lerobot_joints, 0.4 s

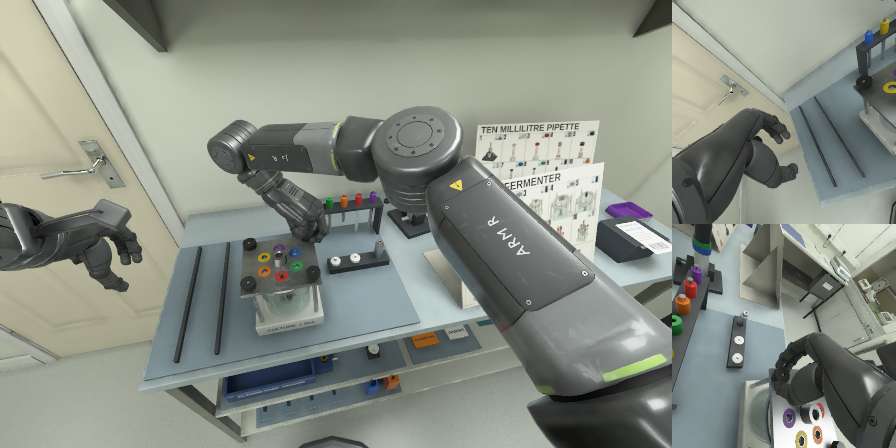R joints 103 -5 -113 53 -72 115 -9, 498 -44 994, 0 0 -100, -47 -88 0, 17, tips 13 31 124, 24 62 124, 7 64 125, -10 43 56, -22 42 51. L joints 132 64 -121 131 70 -71 74, 417 253 1056, 0 0 -100, -100 -8 0, 40, tips 15 -19 124, 24 -74 126, 6 -74 125, -10 -40 66, -21 -39 59. Torso joints 306. Base. Head -13 41. Camera 91 -15 1403, 71 -17 -68, -22 -98 1
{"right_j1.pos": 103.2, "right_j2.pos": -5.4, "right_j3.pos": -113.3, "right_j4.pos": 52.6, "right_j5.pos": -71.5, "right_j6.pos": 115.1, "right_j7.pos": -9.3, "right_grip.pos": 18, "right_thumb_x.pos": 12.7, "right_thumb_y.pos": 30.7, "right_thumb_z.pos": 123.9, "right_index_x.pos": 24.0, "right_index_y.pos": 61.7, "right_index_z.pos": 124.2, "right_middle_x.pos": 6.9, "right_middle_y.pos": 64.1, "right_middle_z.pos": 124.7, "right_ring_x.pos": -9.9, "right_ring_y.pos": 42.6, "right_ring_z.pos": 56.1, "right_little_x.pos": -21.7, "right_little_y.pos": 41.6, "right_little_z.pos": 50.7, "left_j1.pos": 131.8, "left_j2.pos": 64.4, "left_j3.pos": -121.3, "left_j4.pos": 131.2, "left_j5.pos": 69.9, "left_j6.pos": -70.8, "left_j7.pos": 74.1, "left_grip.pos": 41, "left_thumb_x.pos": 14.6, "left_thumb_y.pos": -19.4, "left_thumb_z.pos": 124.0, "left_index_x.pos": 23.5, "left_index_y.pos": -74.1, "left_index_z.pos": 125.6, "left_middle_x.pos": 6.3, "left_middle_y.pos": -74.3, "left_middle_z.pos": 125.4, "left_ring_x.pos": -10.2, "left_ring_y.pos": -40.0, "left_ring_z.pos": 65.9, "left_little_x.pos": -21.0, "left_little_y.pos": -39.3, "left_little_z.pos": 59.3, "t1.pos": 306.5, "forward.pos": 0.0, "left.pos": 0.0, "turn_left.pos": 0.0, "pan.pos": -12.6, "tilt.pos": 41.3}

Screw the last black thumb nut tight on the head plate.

{"right_j1.pos": 102.2, "right_j2.pos": -7.4, "right_j3.pos": -123.3, "right_j4.pos": 35.1, "right_j5.pos": -43.5, "right_j6.pos": 115.1, "right_j7.pos": 19.6, "right_grip.pos": 2, "right_thumb_x.pos": 19.6, "right_thumb_y.pos": 63.6, "right_thumb_z.pos": 108.9, "right_index_x.pos": 22.0, "right_index_y.pos": 49.4, "right_index_z.pos": 120.4, "right_middle_x.pos": 5.6, "right_middle_y.pos": 48.2, "right_middle_z.pos": 117.6, "right_ring_x.pos": -10.0, "right_ring_y.pos": 43.2, "right_ring_z.pos": 55.8, "right_little_x.pos": -21.4, "right_little_y.pos": 41.8, "right_little_z.pos": 50.4, "left_j1.pos": 132.0, "left_j2.pos": 64.6, "left_j3.pos": -121.2, "left_j4.pos": 131.4, "left_j5.pos": 70.0, "left_j6.pos": -71.0, "left_j7.pos": 74.1, "left_grip.pos": 41, "left_thumb_x.pos": 14.7, "left_thumb_y.pos": -19.1, "left_thumb_z.pos": 124.0, "left_index_x.pos": 23.5, "left_index_y.pos": -74.1, "left_index_z.pos": 125.6, "left_middle_x.pos": 6.3, "left_middle_y.pos": -74.3, "left_middle_z.pos": 125.3, "left_ring_x.pos": -10.3, "left_ring_y.pos": -40.4, "left_ring_z.pos": 65.5, "left_little_x.pos": -20.7, "left_little_y.pos": -39.4, "left_little_z.pos": 59.2, "t1.pos": 305.7, "forward.pos": 0.0, "left.pos": 0.1, "turn_left.pos": 0.0, "pan.pos": -12.5, "tilt.pos": 41.3}
